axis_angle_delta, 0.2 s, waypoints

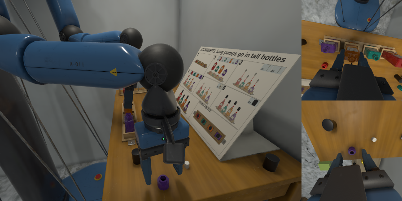R 394 -339 46, 0 0 -100, 99 12 0, 61. L 334 -44 91, -16 0 -99, 1 100 0, 43. Base. Camera 342 -562 315, 14 91 -40, 98 -18 -5

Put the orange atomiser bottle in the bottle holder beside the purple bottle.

right position: 0.0 0.0 0.0
left position: 0.0 0.0 0.0; rotation: -0.95 -0.30 -0.12 0.1; gripper: 6.1
base: 0.0 0.0 0.0
